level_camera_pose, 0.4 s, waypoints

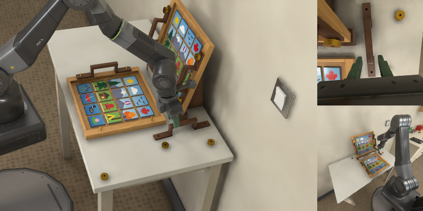R 142 1128 1171, 23 97 11, 42 0 -91, 36. Base. Camera 2019, 5 67 74, 100 -8 0
R536782543523597511542500409036 B500500500

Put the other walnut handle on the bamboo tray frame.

R537789544523597511541500409036
